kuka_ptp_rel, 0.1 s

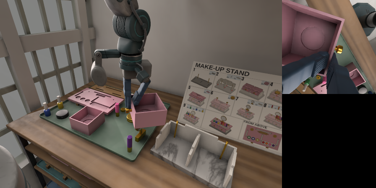R joints 12 27 119 2 33 -58, 485 -91 193, 1 1 -100, -70 71 0, 3. Torso joints 298. Base. Camera 117 -345 483, 75 44 -49, 52 -85 4

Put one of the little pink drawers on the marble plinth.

PTP_REL {A1 3.21, A2 1.86, A3 -1.24, A4 0.04, A5 -0.56, A6 -11.75}
GRIP(0.0)
